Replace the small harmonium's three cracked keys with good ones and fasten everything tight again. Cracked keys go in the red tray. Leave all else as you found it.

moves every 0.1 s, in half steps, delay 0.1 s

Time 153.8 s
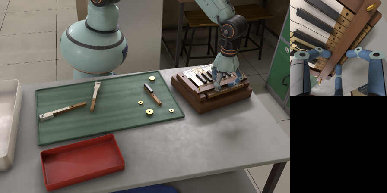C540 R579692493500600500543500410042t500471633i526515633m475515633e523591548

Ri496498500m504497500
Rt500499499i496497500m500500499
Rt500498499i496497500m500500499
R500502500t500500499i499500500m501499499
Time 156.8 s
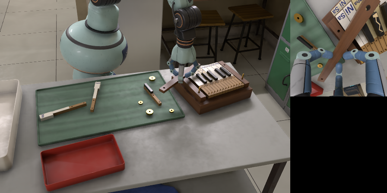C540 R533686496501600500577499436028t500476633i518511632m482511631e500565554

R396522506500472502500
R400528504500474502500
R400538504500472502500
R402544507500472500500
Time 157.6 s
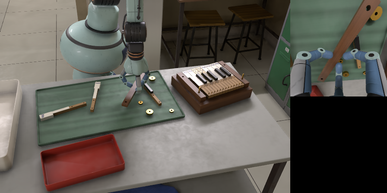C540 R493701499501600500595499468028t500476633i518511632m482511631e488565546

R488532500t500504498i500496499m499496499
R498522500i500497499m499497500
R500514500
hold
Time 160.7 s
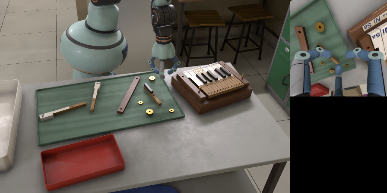C540 R528690511505599489573489432039t500472633i523513632m476514632e498559565

R599492530495536491500
R599494530495534489500
R593494529495532489500
R577494525497528492500
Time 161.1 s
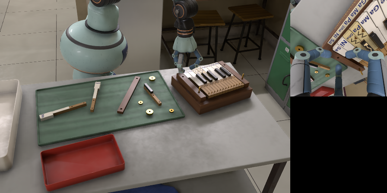C540 R548688516507598484555482418039t500472633i523513632m476514632e504560569

R554502518499520494500
R533510511499512494500
R514508504
hold
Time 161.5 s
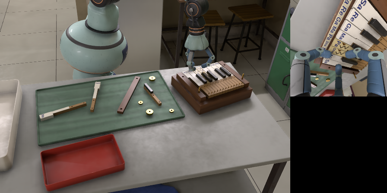C540 R558689520509598481543479412039t500472633i523513632m476514632e509563571

hold
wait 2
Rt500502499i499499500m501499500
Rt500505498i495497498m505497498
Rt500502499i498499499m501499499
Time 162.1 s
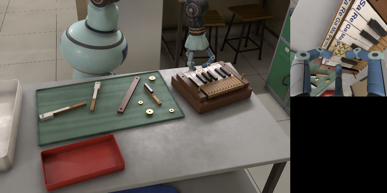C540 R558689520509598481543479412037t500473632i523513632m477513632e509563571

Rt500504499i495497498m505497498
Rt500500501i499500500m501499500
Rt500503499i495497498m505497498
Rt500499501i502502502m498501502
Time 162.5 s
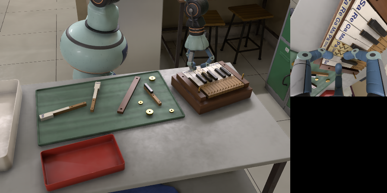C540 R558689520509598481543479412028t500477632i519511630m481511630e509563571

hold
Rt500498501
R502506500i502501501
R502518500
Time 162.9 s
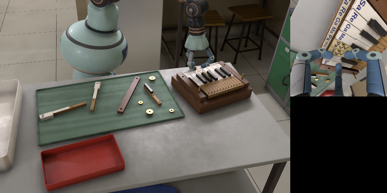C540 R558689520509598481543479412033t500476632i521512632m479512632e509563570

R502522500
R500518500
R500512500
R500508500
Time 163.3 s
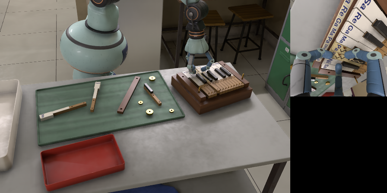C540 R559693520509598481543479412033t500476632i521513632m479512632e511565569

R500508498
hold
hold
Rt500500501
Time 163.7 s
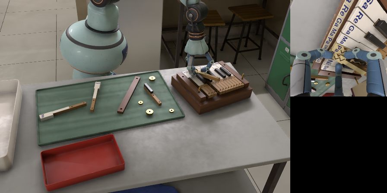C540 R559694520509598481543479412033t500475632i521512632m479512632e511565569

hold
Rt500505500i496497500m504498500
hold
Ri496497500
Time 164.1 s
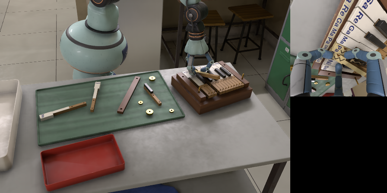C540 R559694520509598481543479412029t500477632i520511632m480511632e511565569

Rt500503500i496498500m504498500
Rt500502501
R500502500t500502501i500501500m500501500
Rt500499500i497499498m503499498
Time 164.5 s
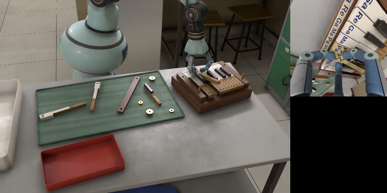C540 R559694520509598481543479412023t500482632i518510633m482510633e511565569

Rt500500498i494497496m506497496
Rt500502498i492495495m508495495
hold
Ri492497496
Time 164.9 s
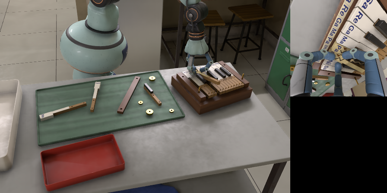C540 R559694520509598481543479412021t500483630i518508632m482508632e511565569

hold
hold
R500494500
R500488500
R500482500
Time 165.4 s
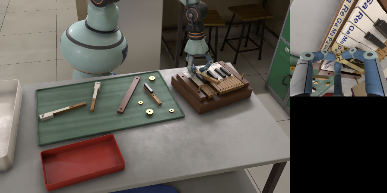C540 R559694520509598481543479412020t500484630i518507632m482507632e511565569

R500478500
R500474500
R499472496500502500500
R490470486500506500500
